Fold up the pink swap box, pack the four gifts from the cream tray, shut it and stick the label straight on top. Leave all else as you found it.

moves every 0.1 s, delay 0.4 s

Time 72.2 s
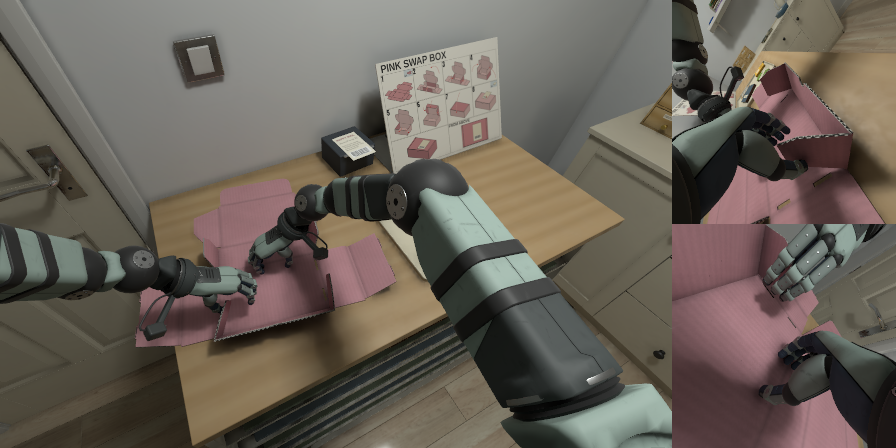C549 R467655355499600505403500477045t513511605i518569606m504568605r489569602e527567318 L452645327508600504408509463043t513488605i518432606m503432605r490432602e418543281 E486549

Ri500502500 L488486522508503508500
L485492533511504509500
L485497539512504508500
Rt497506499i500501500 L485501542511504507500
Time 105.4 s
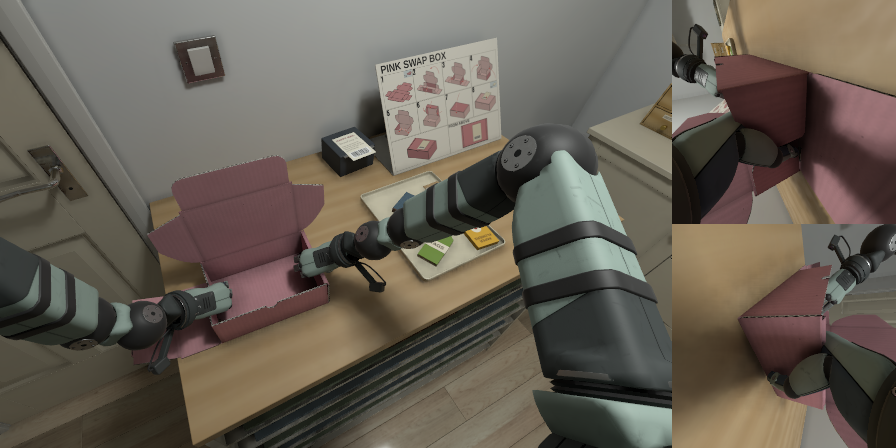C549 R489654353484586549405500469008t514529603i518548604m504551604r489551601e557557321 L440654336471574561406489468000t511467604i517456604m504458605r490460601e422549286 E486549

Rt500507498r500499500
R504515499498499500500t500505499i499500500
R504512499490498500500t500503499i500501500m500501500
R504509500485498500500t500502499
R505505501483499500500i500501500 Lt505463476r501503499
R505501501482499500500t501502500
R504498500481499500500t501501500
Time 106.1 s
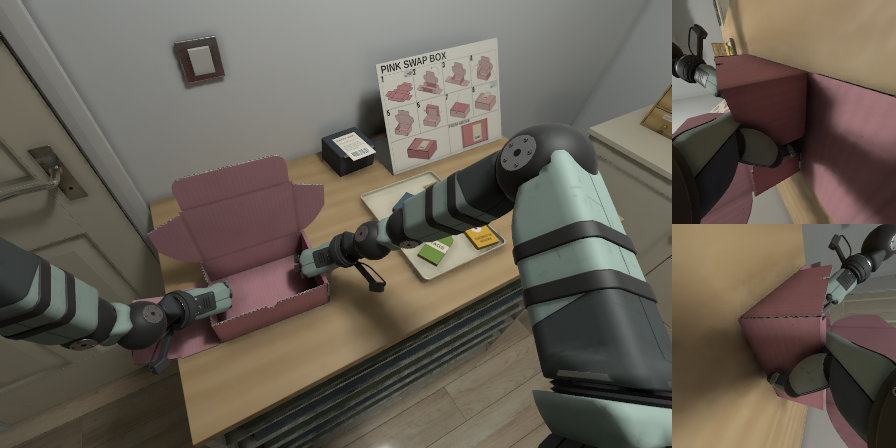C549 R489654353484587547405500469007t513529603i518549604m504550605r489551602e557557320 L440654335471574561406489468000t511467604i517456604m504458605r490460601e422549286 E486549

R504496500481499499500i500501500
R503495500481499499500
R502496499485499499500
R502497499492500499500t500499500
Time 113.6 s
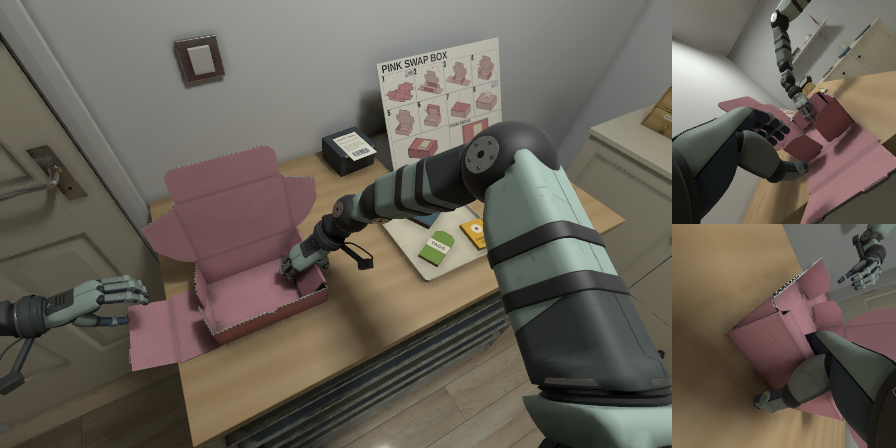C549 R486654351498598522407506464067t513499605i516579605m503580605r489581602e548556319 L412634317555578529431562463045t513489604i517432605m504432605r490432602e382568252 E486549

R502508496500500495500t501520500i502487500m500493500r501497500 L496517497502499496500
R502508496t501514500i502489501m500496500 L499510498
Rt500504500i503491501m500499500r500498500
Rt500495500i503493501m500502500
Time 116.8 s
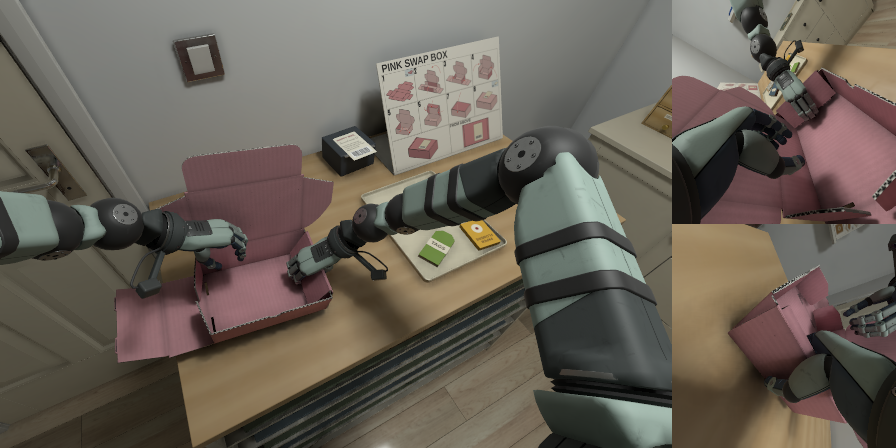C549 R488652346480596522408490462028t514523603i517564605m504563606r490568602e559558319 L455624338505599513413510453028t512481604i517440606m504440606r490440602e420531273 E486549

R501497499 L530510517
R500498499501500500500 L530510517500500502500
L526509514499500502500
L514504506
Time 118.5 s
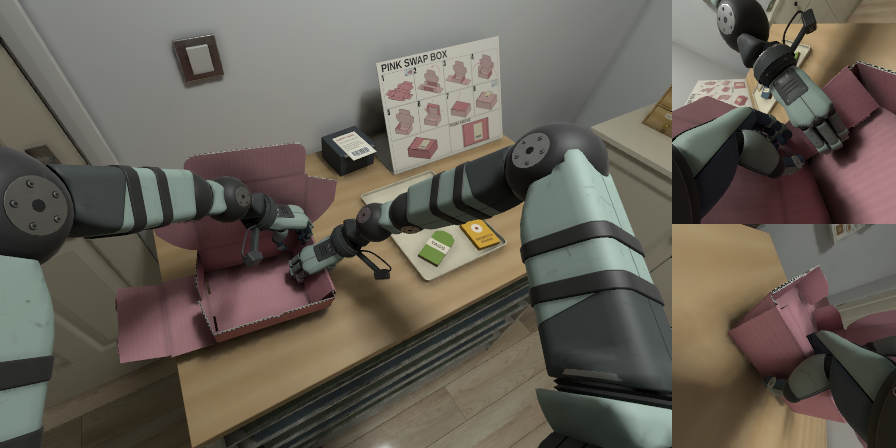C549 R489651346480595523408490462028t514523603i517563605m504563606r490568602e560556318 L481632353494599511412500452028t512481604i517440606m504440606r490440602e444540286 E486549

R500503497506501494500 L503498494500501500500
R499504496507501492500 L504498493
R499504495506501492500 L503498493500501500500
R500504496504500495500 L502498496
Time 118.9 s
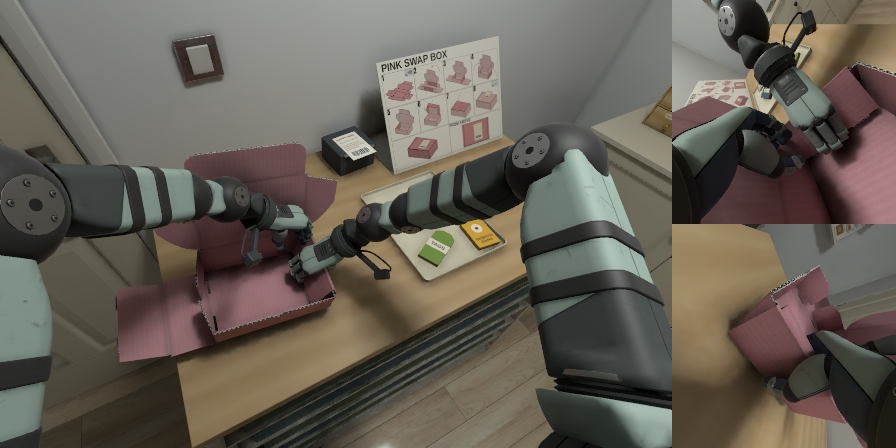C549 R489651346480595524408490462028t514523603i517563605m504563606r490568602e560556318 L481632352494599511412500452028t512481604i517440606m504440606r490440602e444539285 E486549

Rt502529488r501493499
hold
hold
Rt500526490i500478494m500488495 L501500498500502500500
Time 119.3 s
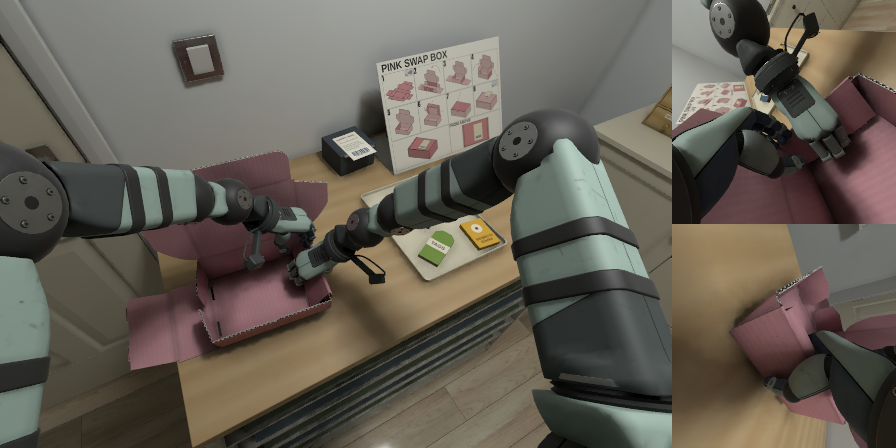C549 R489652346490594532407503463028t514522603i517563605m504563606r490567602e554552318 L482631350494599511412500453028t512481604i517440606m504440606r490440602e444538285 E486549

Rt499519494i499482496m500490496r500496499 L503501498500503500500
Rt498513497i499486498m500492497 L504502498500504500500
Rt498510498i500489498m500494497r500497499 L504503498500504500500
Rt498508498i500491498 L502505499
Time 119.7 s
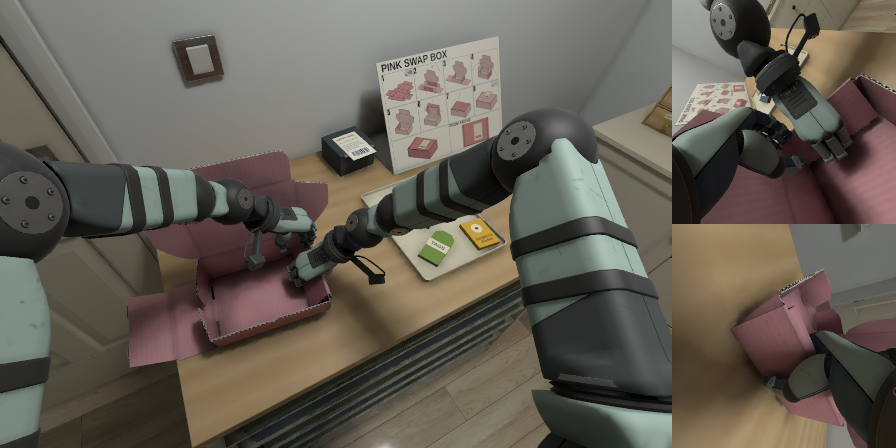C549 R489652346491594532407504463028t515522603i517563605m504563606r490566602e554552318 L483631350494599511411500454028t512481604i517440606m504440606r490440602e445538285 E486549

Rt498506499i500492499m500495498r501498500 L500506500
Rt498505499i500493499m500495498 L499506500
Rt498504499m500496498r501499500 L499507499
R499500498502501500500i500494499r500499500 L500508499m500499499
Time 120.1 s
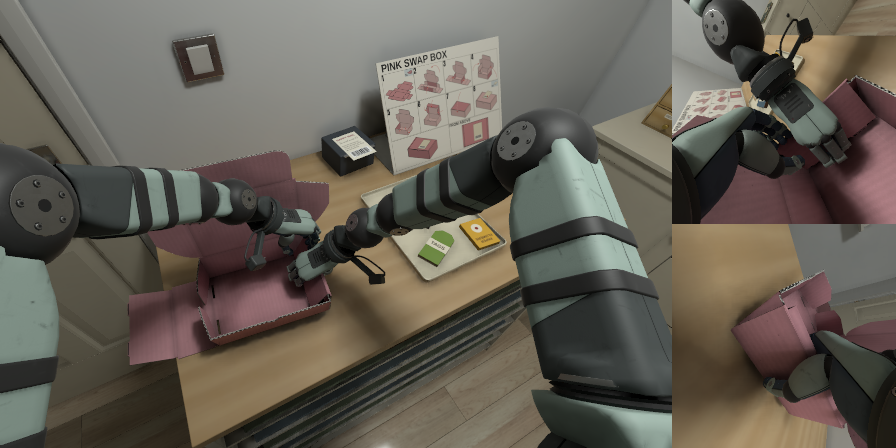C549 R489652346491594532407504463029t514521604i516563605m504563605r490566602e554552318 L484632350494599511409499459028t512481604i517440605m504440606r490440602e445539286 E486549

Rt498504499 L499508500
Ri500494500r499499500 L499508500i501498500m499498500
L499507500
Rm500497499 L499505499i501498500
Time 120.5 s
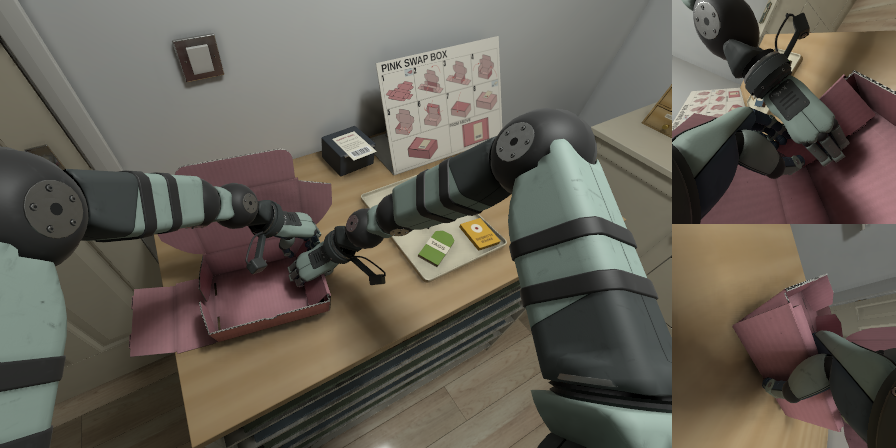C549 R489653346492594533407505463031t514519604i516563605m504563605r491566602e554552318 L484635350495599511409500459027t512481604i517442605m504441605r490440602e445541287 E486549

hold
Li500497500
Rt497505499r500499500
L500500497
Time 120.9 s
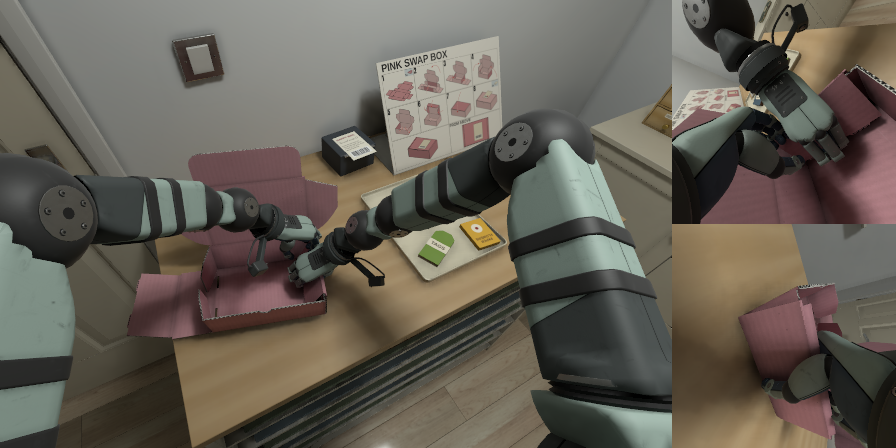C549 R489653346492594533407505464033t515518604i516564605m504564605r490565602e553552318 L484638351495599511409500459028t512481604i518441605m503440605r490440602e445544288 E486549

R500497499500504503500 L498491497m501501501
R501496499499509506500 L495481497500501500500i500498501
R502497498498511507500 L491475496500504500500
R502498499498510508500t501505500i500496499r500499500 L486474494500508500500i500501500
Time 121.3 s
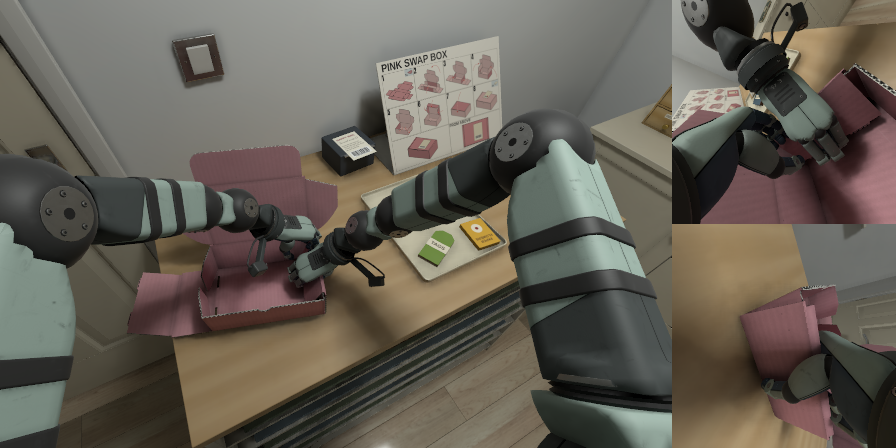C549 R489653346492594533407505464033t515518604i516564605m504564606r490564602e553552318 L484638351495599511409500459029t512481604i518441605m503439605r490440602e445544288 E486549

R502498499498510508500 L482474493500511500500i500502500m500500499
R502498499499510507500 L480477493500512500500
R501501500501506504500 L486486494500508500500
R500504499502502502500
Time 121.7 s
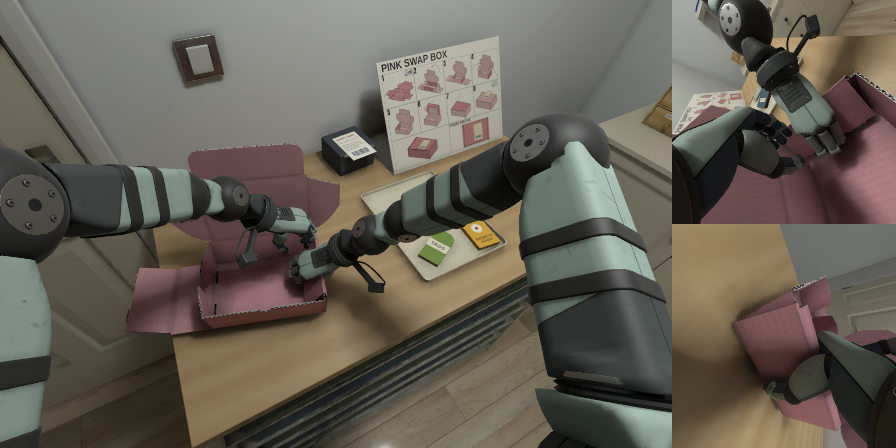C549 R489652346488594533403496476033t512518604i516563605m504564606r490564602e557553318 L481630350495599512407500463029t512481604i518438606m504440606r490440602e443539286 E486549

R500506499503501501500
R501506500503500501500
R500505499503500500500
R500505499503500500500 L500499499
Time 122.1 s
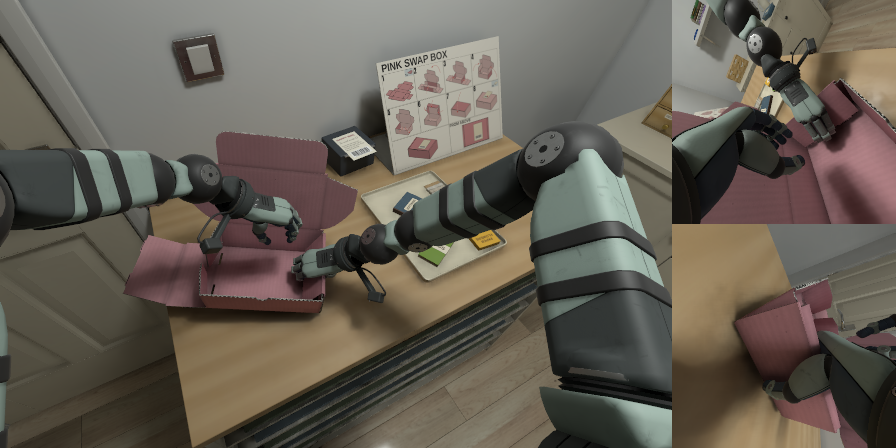C549 R490652346484593534402488487033t513518604i516563605m504564605r490564602e563556318 L475622348497599512403500476028t512481604i518440606m504440605r490440602e438535282 E486549

R501505499502500500500t501506499i500495500
hold
hold
hold
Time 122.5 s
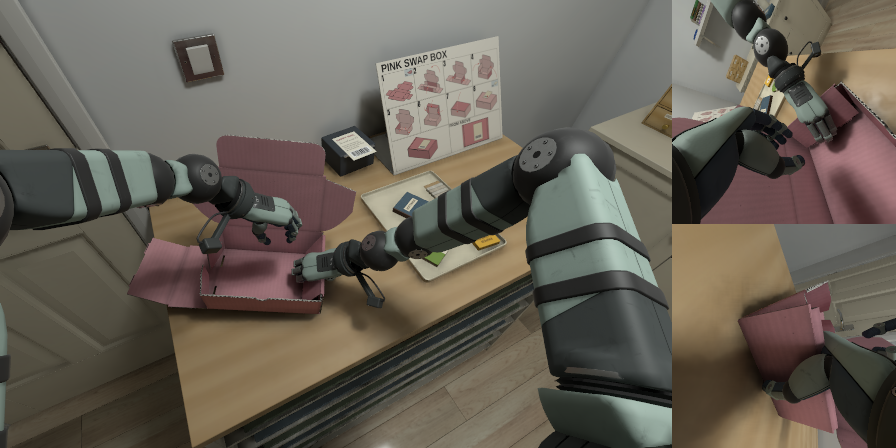C549 R490654347483591538402488487033t513518604i516563605m504564605r490563602e562558319 L475622348497599512403500476028t512481604i518440606m504440605r490440602e438535283 E486549

hold
hold
L501500500
hold
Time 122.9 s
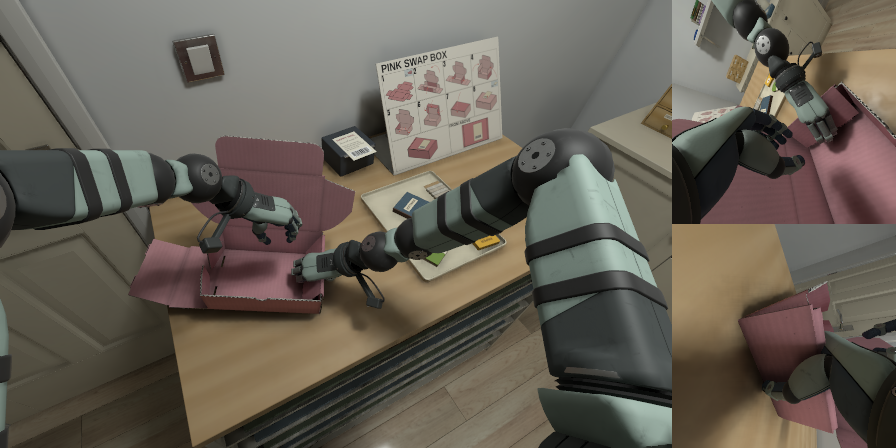C549 R490654347483591538402487487033t513517604i516562605m504564605r490563602e562558319 L475622348497599512403500476028t512481604i518440606m504440605r490440602e438535283 E486549

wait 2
R502505500501500499500t502518496i500492499m500494498r500498500
R503504500t504531489i500484496m500490496r500496500
R504504500502500498500t505538484i500479494m500488496r500495499
Rm500488495r500495499
R503503499501500498500t504537483i501477493m500485495r500495499
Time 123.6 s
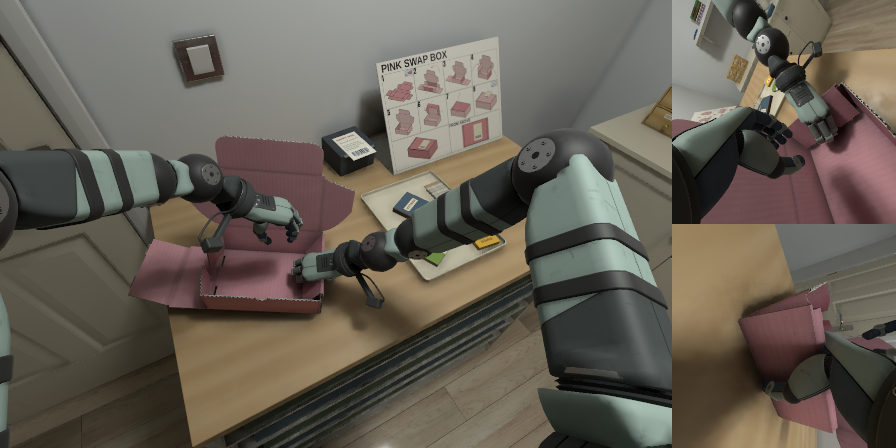C549 R489654347483591538402487487033t513517604i516562605m504564605r490563602e562558319 L475622349497599512403500476028t512481604i518440606m504440605r490440602e438536283 E486549

R504503499t504536483
R503502500500500499500i502477493
R503500500
R503499499499500500500
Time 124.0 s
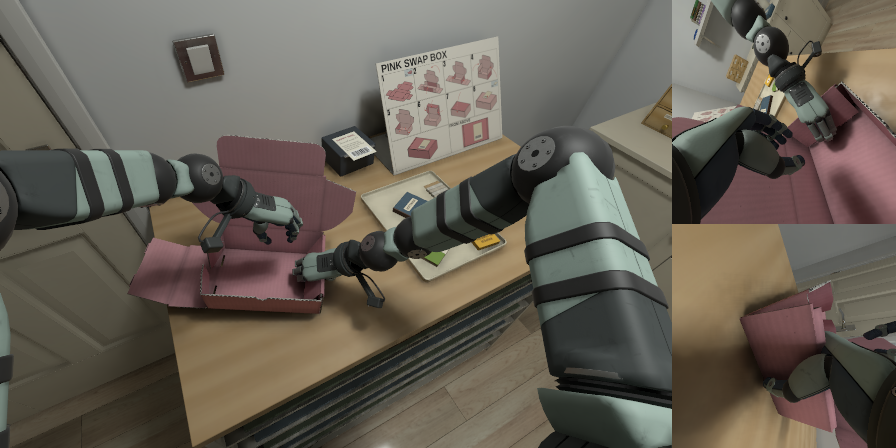C549 R490654347485591539401489487029t514521604i515561605m504563605r490560601e562558319 L475622349497599512403500476028t512481604i518440606m504440605r490440602e438536283 E486549

R502498499499500500500
R501496499499499500500
R500495499499499500500
L499499498
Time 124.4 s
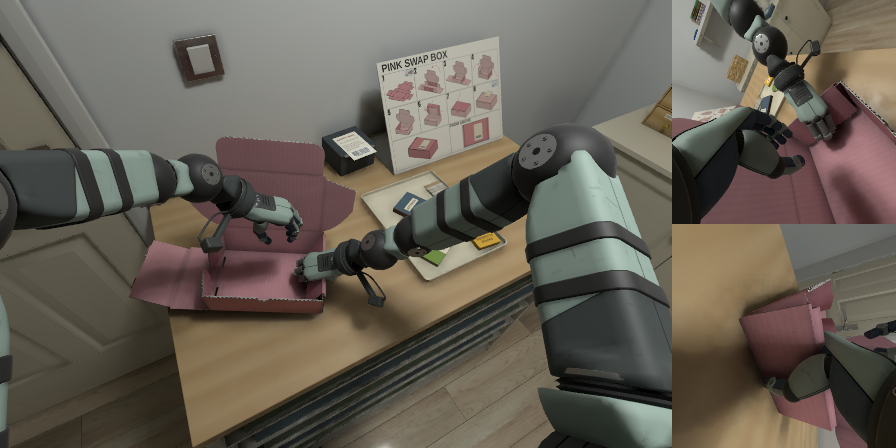C549 R491654347487591538401491487027t514521604i516560605m504562605r490558601e562557319 L475622348497599512403500476028t512481604i518440606m504440605r490440602e439535283 E486549

hold
hold
hold
R500499499500498499500 L489501493506498502500
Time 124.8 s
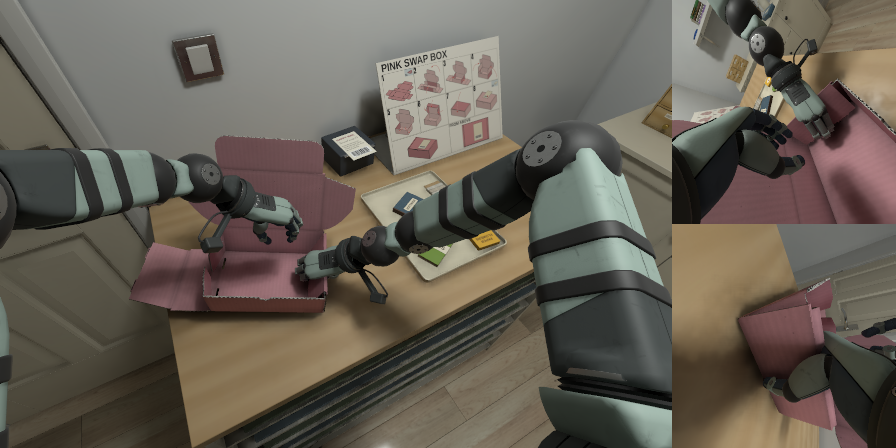C549 R492653347487592536401491486027t514521604i516560605m504562605r490558601e562556318 L475622348497599512403500476028t512481604i518440606m504440605r490440602e438535283 E486549

R499500499501495498500 L477502488512497505500e495484488
R499499499501493498500 L472502486514496506500
R498499499501493498500 L472503486514497506500
R499500500501494498500 L472504486514499507500
R499500500501494498500 L471506486514500507500
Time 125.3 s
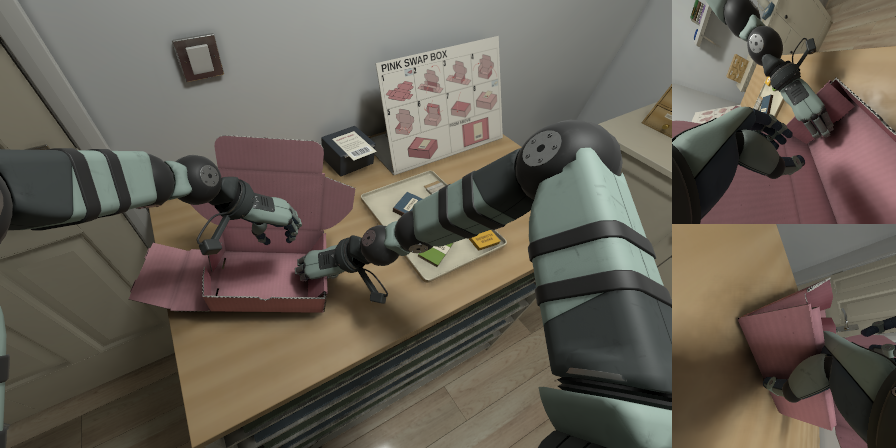C549 R491653347487592536401492485027t514521604i516560605m504562605r490558601e562555318 L473623347495599515403499475028t512481604i518440606m504440605r490440602e438533281 E486549

R499500499501494498500t502535484r500497500 L471508486513501507500
R499500499501493498500 L469509486513502508500
R499500500501493498500 L469508486513503508500
R500500500501494498500r500496499 L471508486512503508500
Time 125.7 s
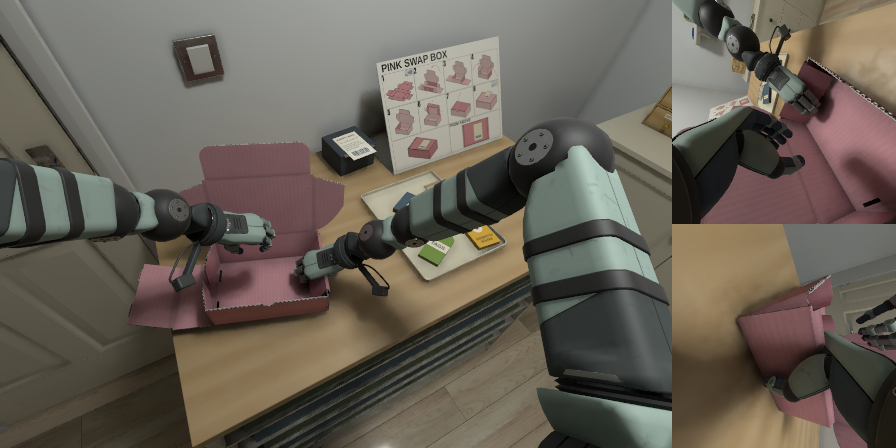C549 R491653347487592536403496475025t515522604i517559605m504560604r490557601e560555318 L461624343485592536405496470028t512481604i518440606m504440605r490440602e436526275 E486549

R500499499 L482505491508501505500
hold
hold
hold
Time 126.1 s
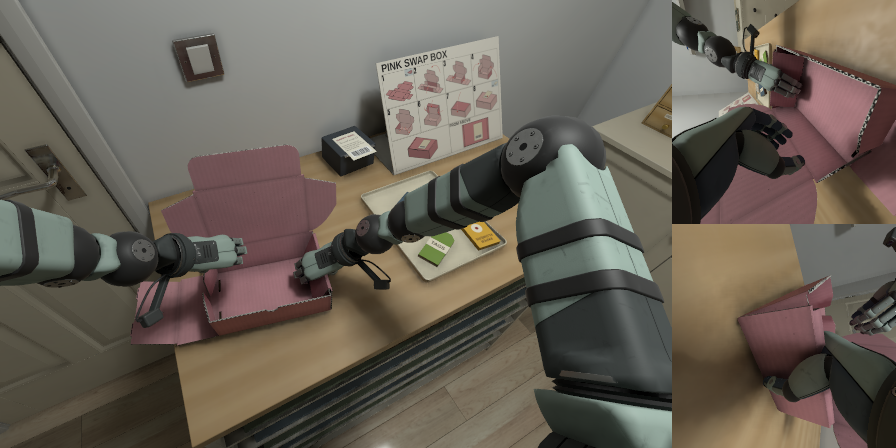C549 R491654348486592536406499466025t515522604i517559605m504560604r490557602e557554318 L447627338477581554405492472028t512481604i518440606m504440605r490440602e431525273 E486549

hold
R498499497496504497500t500527489i500483495m500491496r501497499 L498502498503501501500t500502500i500498500m500498500r500498500
R497499494492508495500t500510498i500494499m500497499r500499500e494499500 L496504497506501502500t500503500i500497500m500497500r500497500
R496500494491509494500t501500500i500501500m500501500r500501500e493499500 L495505496508501502500
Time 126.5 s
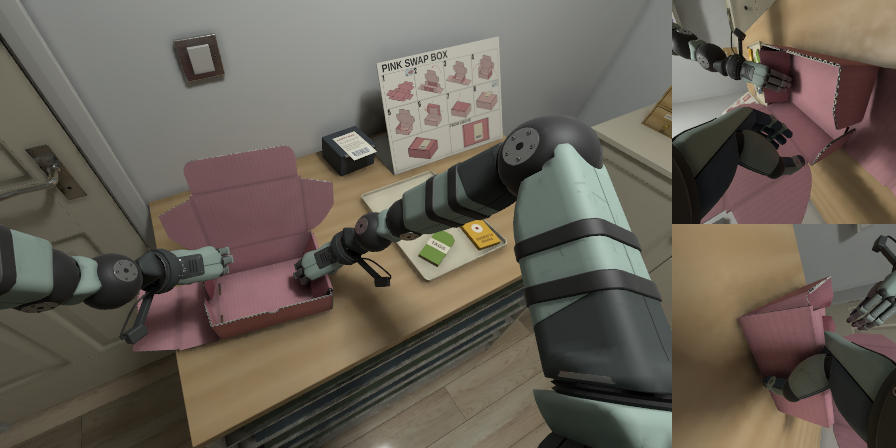C549 R491654348486592536407501463025t515522604i517559605m504560604r490556601e557554318 L443628336474576560405490472028t512481604i518440606m504440605r490440602e428526273 E486549

R498502495492509494500t501500500 L495505496508501502500
R499504497493506495500t501500499i500501500r500501500 L495505497508501502500
R500506498495502496500t500500499m501500500 L495505497507501502500
R501507499495501496500t500498500i500502500m500502500r500502500 L495505498507501502500
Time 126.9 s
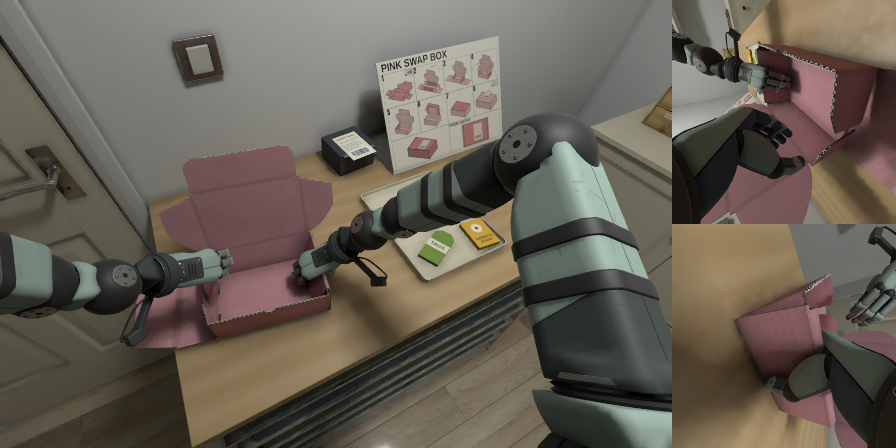C549 R490653347492595531405502468026t514521604i517559605m504560604r490557601e555553318 L442629336473573563405489472031t512482604i518439606m504439605r490438602e426528273 E486549

R501506500496501496500t499492500i500506500m500506500r500507500 L496504498507501502500
R501507500t498487500i501512500m500510500r500511501 L497503498505501501500
Rt497488500i502513500r500511500
R501506499499500498500t497491501i502515501m500504501r500506500
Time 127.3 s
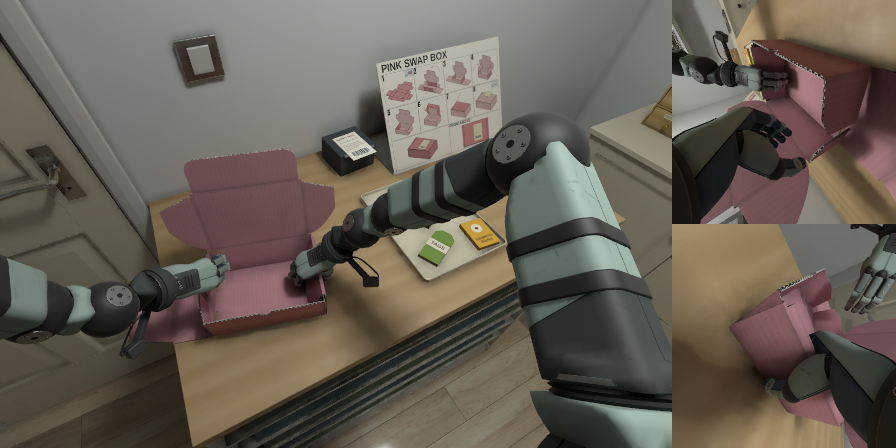C549 R489654345499597523403504476031t515519604i517562605m504563604r489560601e553553318 L440631335472564572404490472034t512484604i518437606m504437605r490437602e421532275 E486549

Ri502516501m500499501r500501500
Rt499498500i502517500m499497500r500498500 L500501500t500498500i500503500m500501500r500501500
Rt500504500i501504501 L497509503500502500500t500495500i500506500m500504500r500504500
Rt501504500i500501501m500498500 L493517507500505500500t500495500i500506500
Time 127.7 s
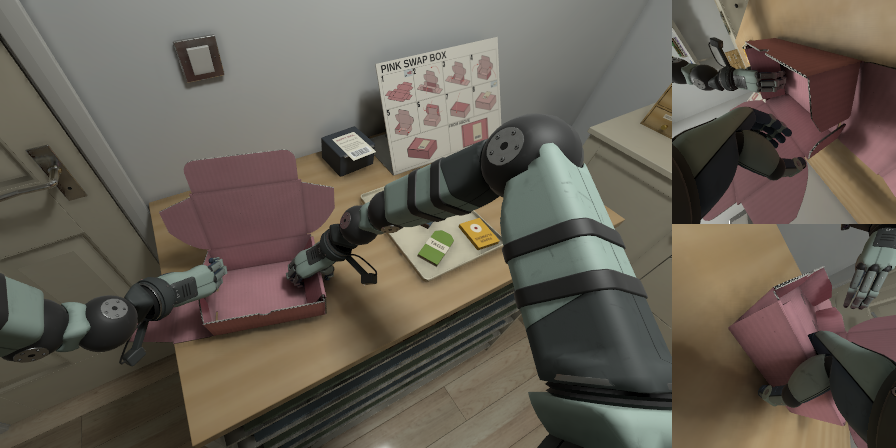C549 R489655346500598520403505476045t514510604i517564604m504571604r489568602e552554319 L438632335472558576404490472034t512484604i518437606m504437605r490437602e417536276 E486549

Rt501501500m500500501r500499500 L493520507500505500500t500495500i500506500m500505500r500504500
Rt501508500i500496500m500498500r500496500 L495519504500503500500t500496500i500506499m500504500r500504500
R502507499t501516499i500494500m500496500r500494500 L499516502500502500500t500496500i500506499m500504500r500504500
Rt501516499m500496499 L501515501t500496500i500506500m500505500r500504500
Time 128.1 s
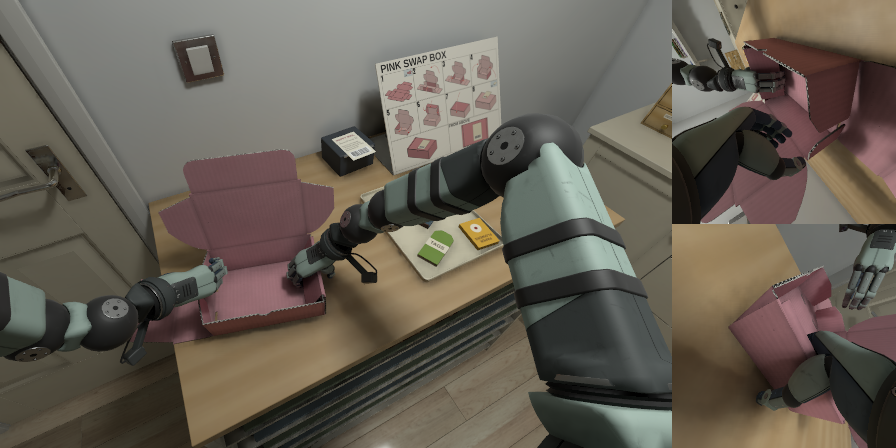C549 R489654346501598519403505476052t512504604i517568605m503571605r489570602e551554319 L438634336473558577404490474031t512482604i518440606m504438605r490438602e416538277 E486549

Rt500509499i500492500m500494500r500496500 L501515500t500496500r500504500
Rt499500500i501494500m500497500r500494500 L500514500t500496500i500504500m500505500r500504500
Rt499496500i501495500m500499500 L500509500t500496500i500506500m500505500r500504500
Rt499496500i501497500m500502500r500499500 Lt500496500m500505500r500504500
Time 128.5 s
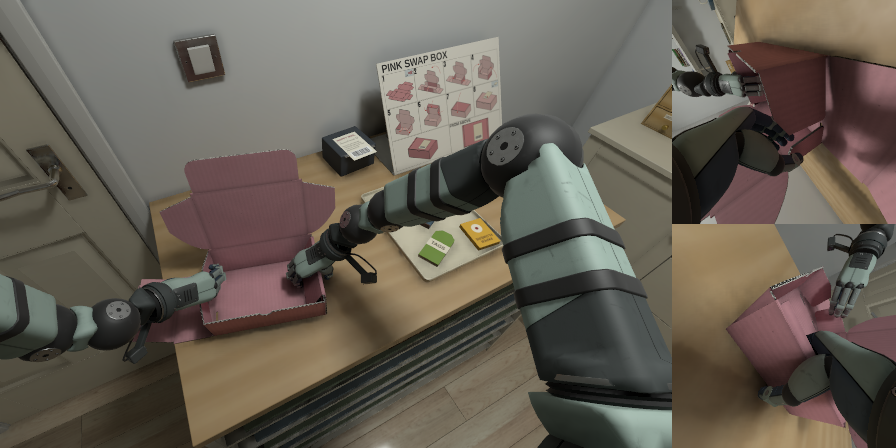C549 R489654346500598519403505476042t513511604i517564605m503569605r489567602e552554319 L436642339477558578403490479019t512477604i518448605m504444605r490443602e414546280 E486549

Rt499496500m500501500 Lt500496500i500506500m500505500r500504500
Rt500497500i500498500 Lt500496500m500505500r500504500
Rt500497500r500501500 L501502499499500500500t500501500i500502500m500505500r500504500
Ri501499500 L502505498497499500500t500498499i499503499m499500500r500505500
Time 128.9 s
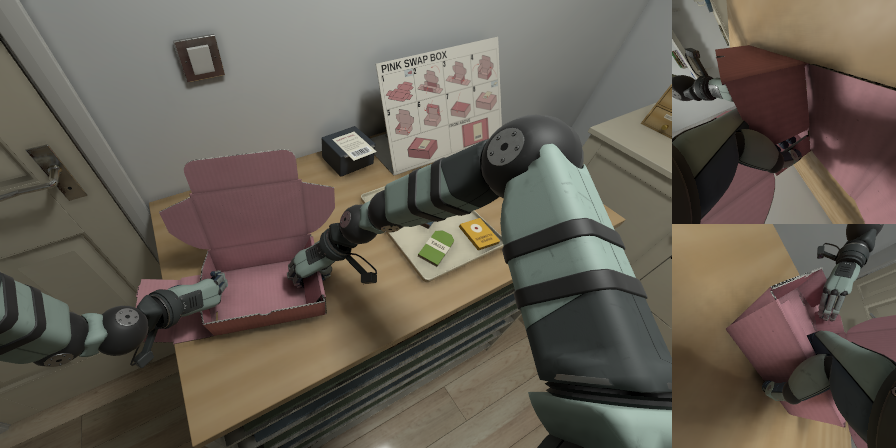C549 R489654346499598518403504476035t513517604i517564605m503565605r489563602e552554319 L436648339477558578403490479010t513473604i518452605m504449605r490447602e413552282 E486549

Ri501499500 L503507498496499499500t501492497i499505498m500500499r500507500
L502508498495500499500t502486495i499507497m500501498r500507500
R503507499500500497500m500501500 L502509498493500499500t503483494i499507497
L501510499492499499500m500502499r500502499
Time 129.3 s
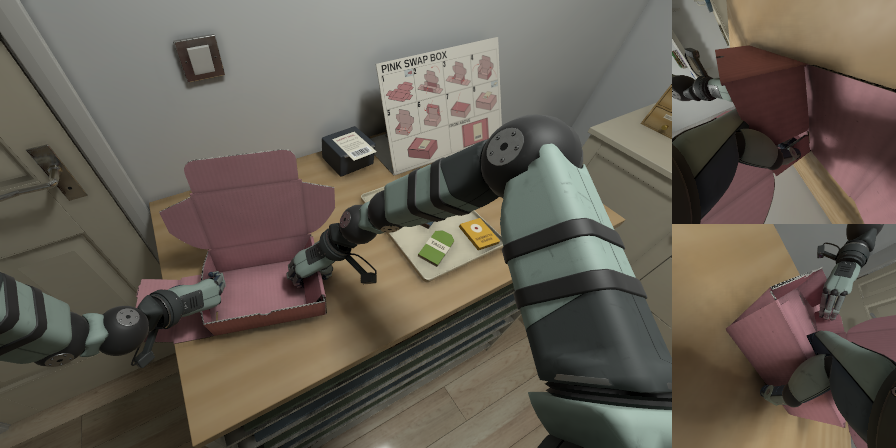C549 R489654346500598519403504476041t512511604i517563605m503566605r489564602e552554319 L437648339477559578403490479002t512470605i518457606m504455605r490453602e414552283 E486549

L501511499493499499500t503484495r500502499
Rt501499500 L500512499494499499500
L499513499495499499500r500501500
L499515499496499500500
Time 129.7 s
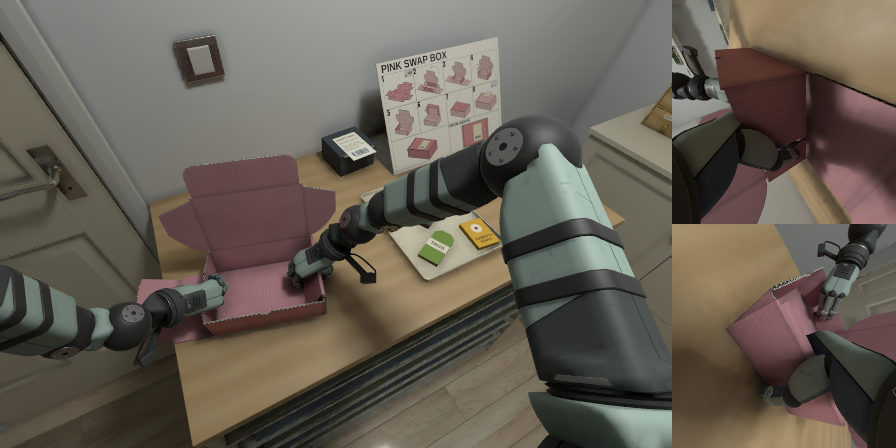C549 R489654346500598519403505476042t512510604i517564605m503566605r489564602e552554319 L438651338478565572403490479000t512470604i517459605m503456604r490459602e416551284 E486549

Li500506497r501502499
hold
hold
hold
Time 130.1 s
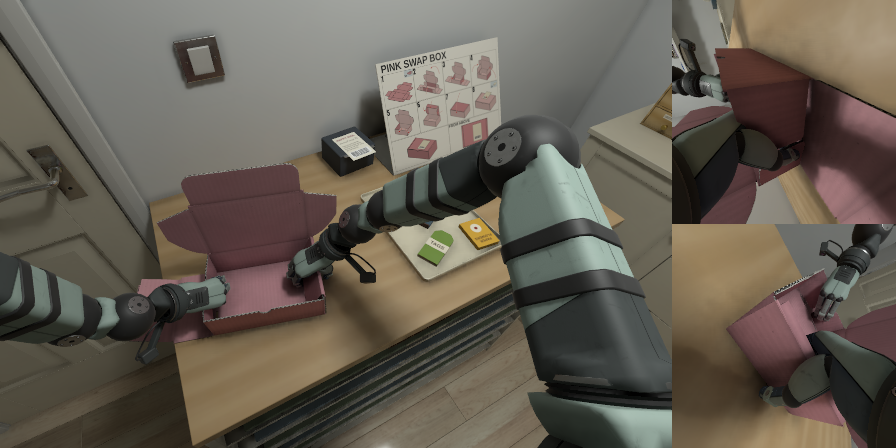C549 R489655346500598519403505476044t512509604i517564605m503567605r489564602e551554320 L438653339479572566403490479000t510470605i516460605m503458603r489459602e417550285 E486549

R502501496501502502500t500510500i500492500m500497500
R502496492502504507500t501525496i500485497m500493498r500498500
R501490491503505510500t502536489i500478494m500489497r501495499 L499511497
R500488492503505510500t503532488i500478492m500490497r501494499
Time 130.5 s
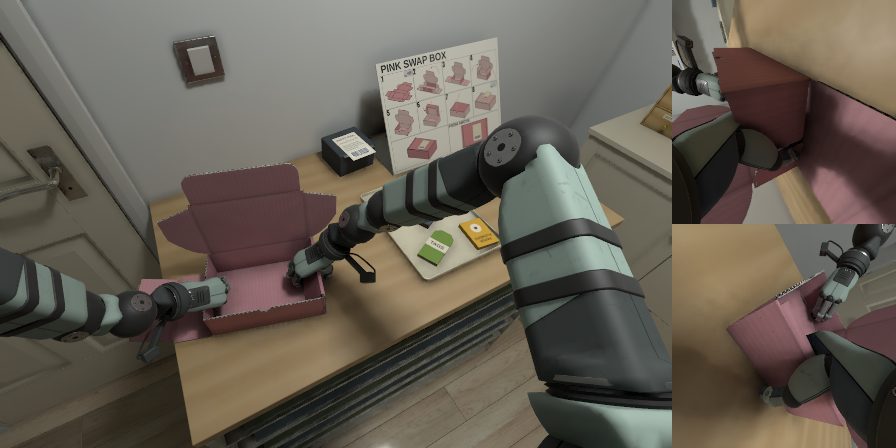C549 R489654346500598519403505476044t513509604i517564605m503567605r489564602e551554320 L438653339478574564403490479000t510471605i516461604m503458603r490460602e418550285 E486549

R498491493502503508500t505532486i500481493m500489498r500494499
R497496495t505531486i499487496m500490499r500496499
R497499496501499503500t505532484m501491499r500496500 L497510497500500500500
R498499496502499503500t505534483i499487495m501493499r500497500
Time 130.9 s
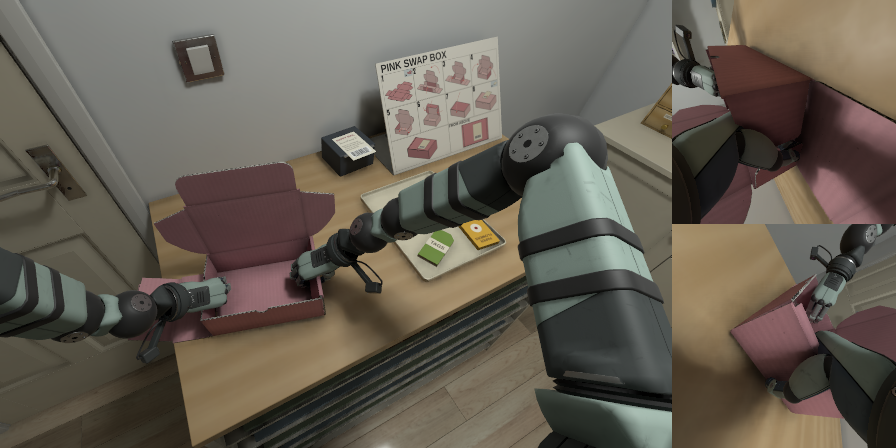C549 R490652343491597522402495482017t512524602i517550602m503558603r490561602e557554319 L438654338478574564403490479000t510472605i516461604m503458603r490460602e418550284 E486549

R498499496502499504500t506535482i500485494m500494499r500497500
R499499497t506535481i501484493m500495499r500497500
Rr500497500
R499498498502499502500m500495498r500497500
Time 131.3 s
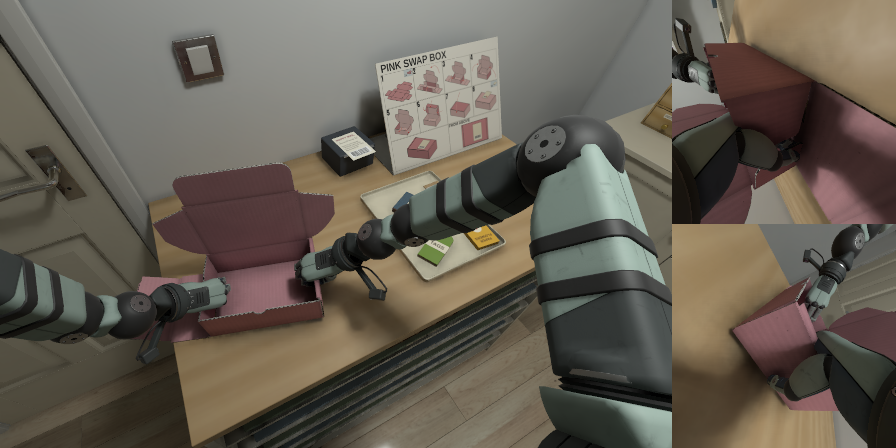C549 R490652342487596524402491485006t511527603i516544602m504547601r490556601e561554318 L438654338478574564403490479000t510472605i516461604m503458603r490461602e418550284 E486549

R500498498r500497499
R500498499501498501500r500497499
R501498500
R501498500501499501500
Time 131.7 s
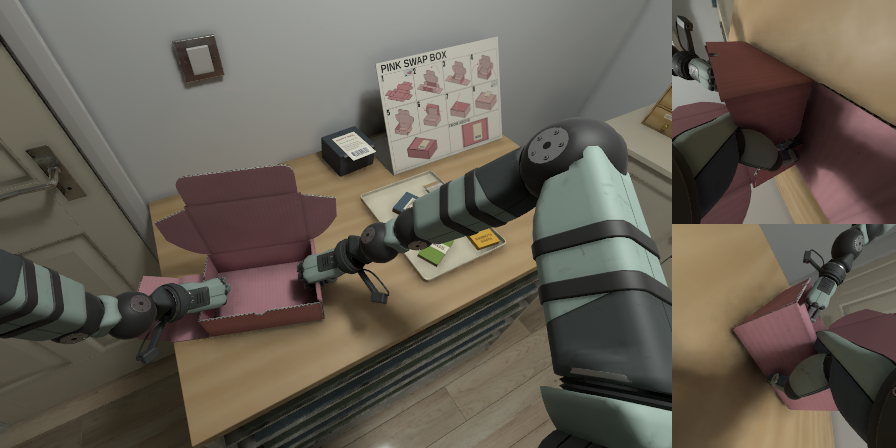C549 R491652342486596525402490485004t512527603i518543603m504545602r490552601e562555318 L438654338478574564403490479000t510471605i516461604m503458603r490460602e418550284 E486549

R502498500 L499510498
R502497500i498483491m501494497r500499500
R502497500502499502500
R502497501t505536480i498482491m501491496
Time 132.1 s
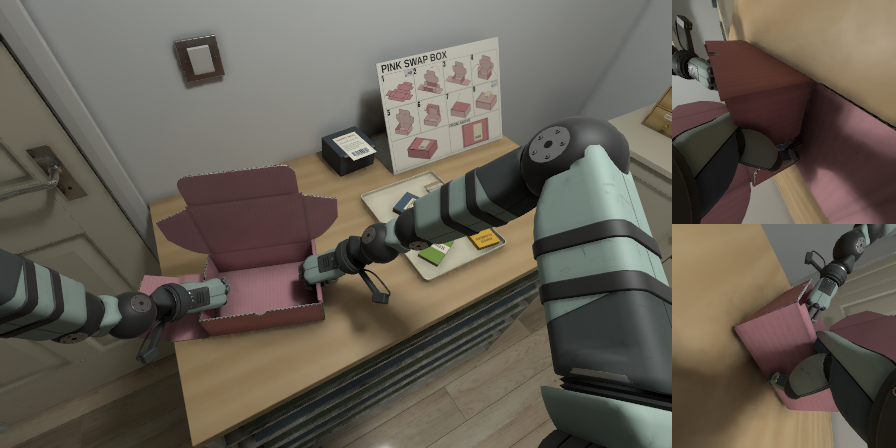C549 R492652341487596525402491484004t512528603i518544604m503545602r490549600e563554318 L438654338478574564403490479000t509471605i516461604m503458603r490460602e418550284 E486549

Rt505537479i498479490m500490495r500499500
R502498501
hold
hold
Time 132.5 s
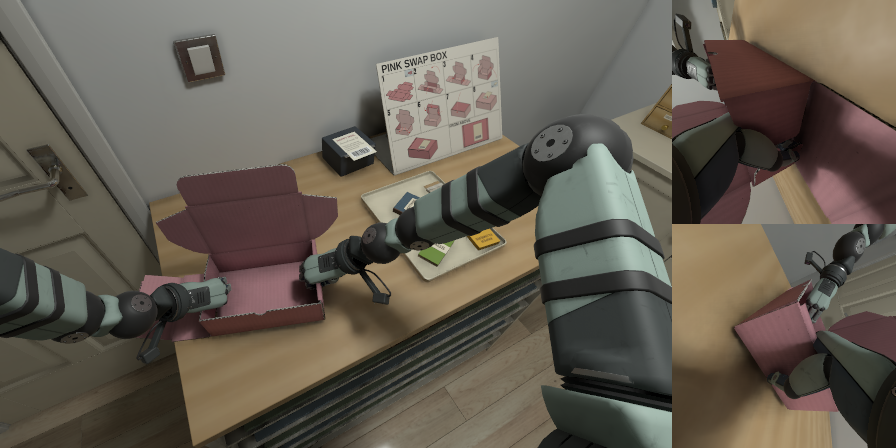C549 R492651341487596526402491484004t513528603i518544604m504545603r490548600e563554318 L439654338478574564403490479000t509471605i516461604m503458603r490460602e418550285 E486549

R503501501 Lt503487496i500504498r500501500
R503503501 Lt501496499i500501500
R502503502i498479488m502489494r500499500 Lt500501500i500499500r500499500
R502503502 L499509498m500499500
L498506498501501500500t501500500i500498501m500498500r500499500
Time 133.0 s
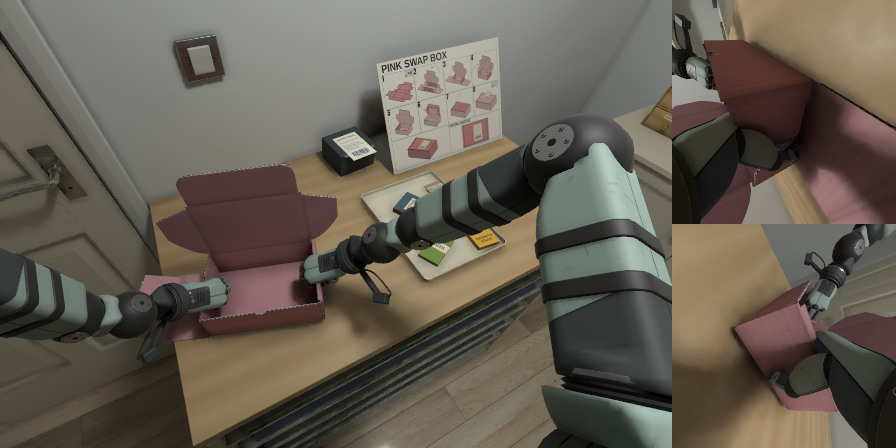C549 R492651341487596526402491484003t512528604i517544605m502545603r490547600e563553318 L439654338479574564403490479000t509471605i516461604m503458603r490460602e418550285 E486549

R502501501502500501500 L497503497502503499500t501500500r500498500
R502500501 L496500497503503498500t501501499i500495501m500496500r500496500
L497497498503503498500t502505499i499487502m500492501r500493500
Rt504536479r500499500 L498495498502503498500t503508499i500484501m500489502r500490500
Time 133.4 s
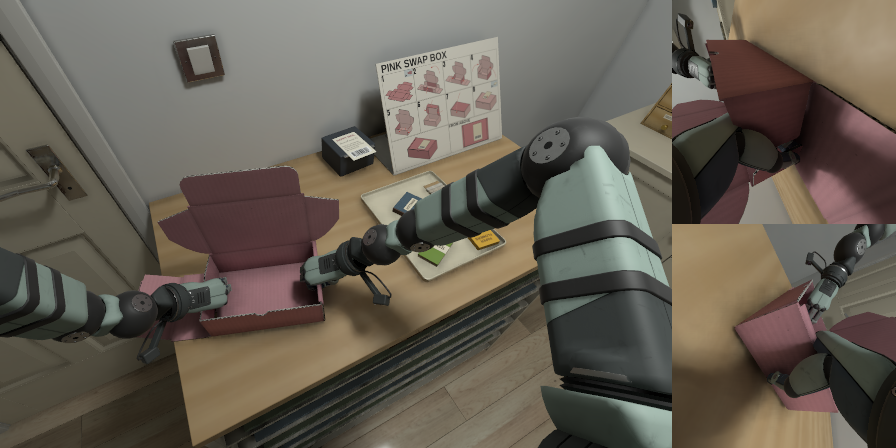C549 R492653341486596526402490484003t513528604i518544605m504545603r490547600e563555318 L439654338478575563403490479002t508474605i516462604m503458603r490459602e418550285 E486549

L498493498501502497500t504511499m500487501r500488500
L498488499495501497500t504509499i501489499m500492501
Rt503534482i498481490m500490494r500499500 L499482499489499496500t501503500i501493499r500492500
Rt502527488i498485493m500492495 L500478499486498496500t500497501m500498501
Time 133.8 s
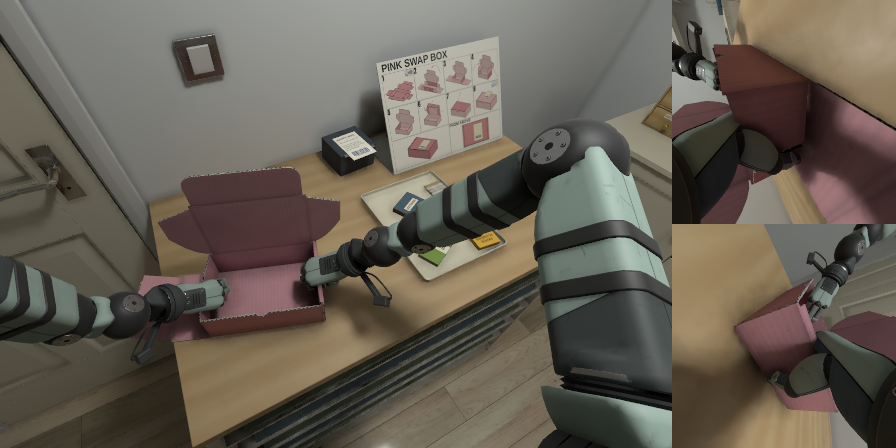C549 R492653341486595527402490484003t513528604i518543605m504545603r490547600e564555318 L438653337483575564402492482008t510476604i516458605m503453603r490455602e417550283 E486549

Ri498486493 L501476499485498496500t499495501m500499500
L501472499483498495500i501499500
Rt502530486i497485492m500492495 L502469500482498495500
Rt503534483i496484491m500491494 L507469502483499495500
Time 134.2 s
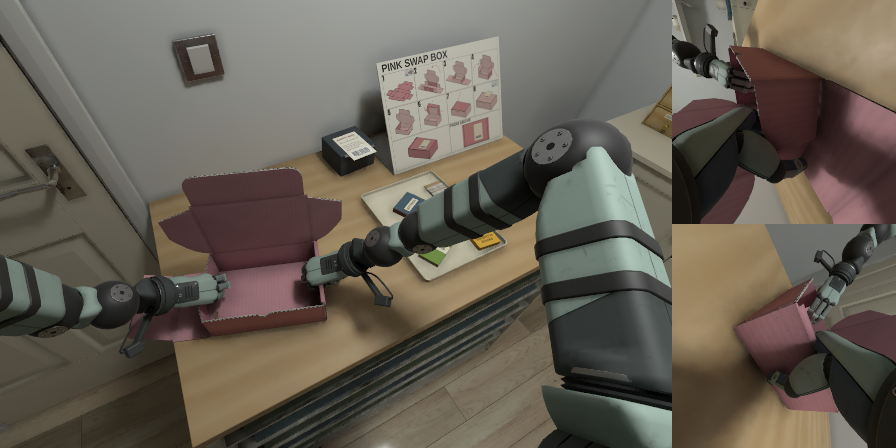C549 R493653341486595527402490484003t512528604i518543605m504544603r490546600e564555318 L437648336487580558401496484032t514486604i517442606m503441605r490443602e416546281 E486549

Rt503533484i496485493 L515473504485499495500
Rt503528487i498488494m501492495 L531481507488498496500
L546487510491498497500
Rt504528488i500487493 L553491510493498497500
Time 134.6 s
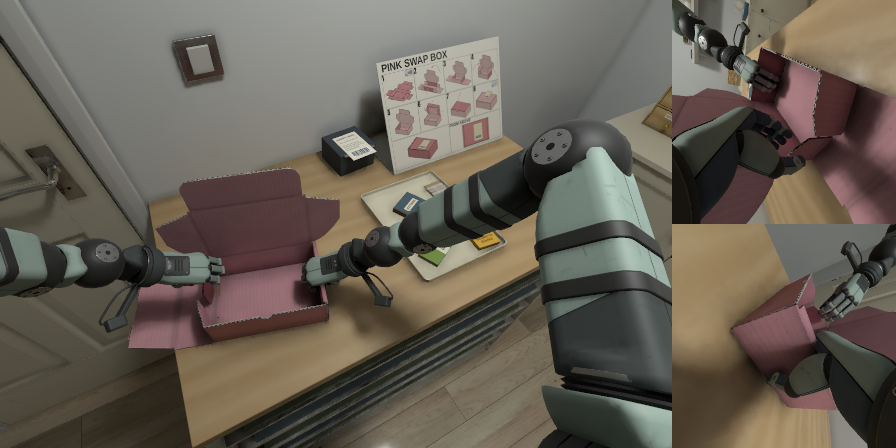C549 R492653341485595527402490484004t512527604i520542605m504544603r490546601e564555318 L438637336492593536402498482029t513481605i518441605m503440605r490440602e419536277 E486549

L554493510494498498500
Ri501487494 L551499511495499499500
L552506512
L551510512499500500500
